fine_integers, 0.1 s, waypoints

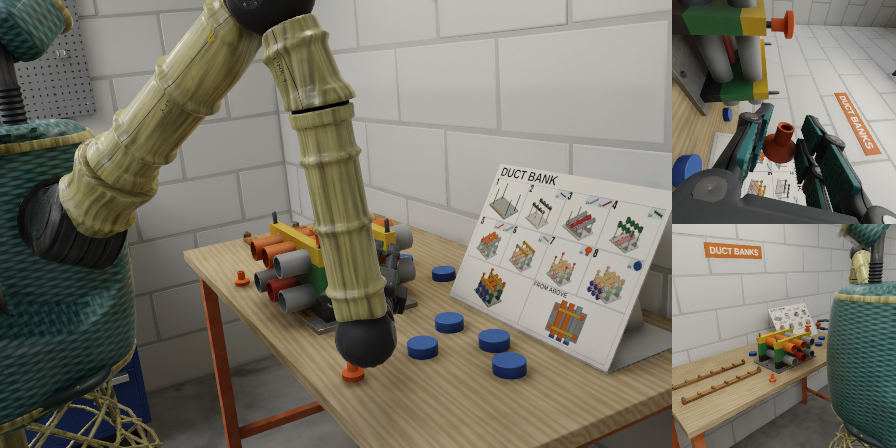R 477 -502 173, 74 66 15, 10 -32 94, 36. Base. Camera -203 -1313 526, 57 78 -25, 79 -61 -10
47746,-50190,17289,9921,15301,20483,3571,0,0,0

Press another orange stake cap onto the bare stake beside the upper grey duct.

52377,-46329,20606,3085,16235,18521,2691,19,2,10
